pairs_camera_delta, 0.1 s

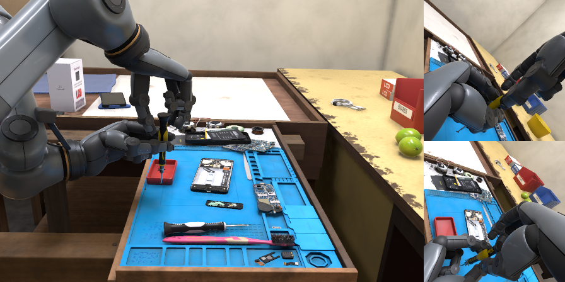R -80 -32 648, 3 91 41, 72 -30 63, 32, tips 17 22 124, 26 71 125, 6 71 125, -13 41 65. L -79 3 661, 99 10 -2, -6 41 -91, 3, tips 16 -36 123, 24 -56 125, 6 -54 124, -13 -42 57. Camera 353, 3 -93 -36

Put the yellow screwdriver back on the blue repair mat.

R: position x=+0 y=-6 z=-2 grip=-1 thumb thumb_x=+0 thumb_y=+1 thumb_z=+0 index index_x=+0 index_y=+0 index_z=+0 middle middle_x=+0 middle_y=+1 middle_z=+0 ring ring_x=+0 ring_y=-1 ring_z=+2 | L: position x=+0 y=+0 z=+0 grip=-3 thumb thumb_x=+2 thumb_y=-13 thumb_z=-5 index index_x=-1 index_y=+9 index_z=-3 middle middle_x=+0 middle_y=+5 middle_z=-3 ring ring_x=+0 ring_y=+0 ring_z=+0
